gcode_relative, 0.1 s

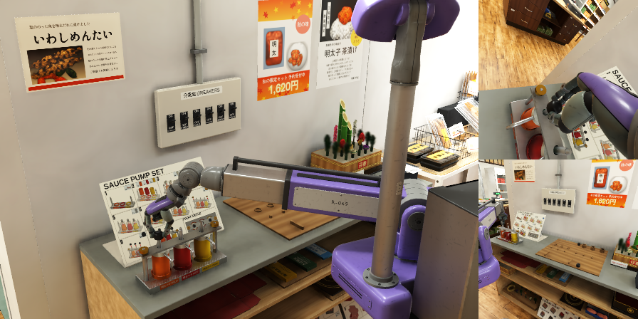R 448 638 175, 1 0 -100, 53 85 0, 21, tips 15 29 121, 25 65 123, 6 65 123, -8 28 65, -17 31 57. Base. Camera -859 899 925, 86 -35 -36, -38 -92 0

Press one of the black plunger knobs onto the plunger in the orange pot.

G91 G1 X0.2 Y-0.2 Z-0.7 A0.0 B0.0 C0.0 S7.9
M100 (thumb) -3.9 -29.8 14.0
M100 (index) 3.3 16.9 5.1
M100 (middle) 0.5 18.3 7.5
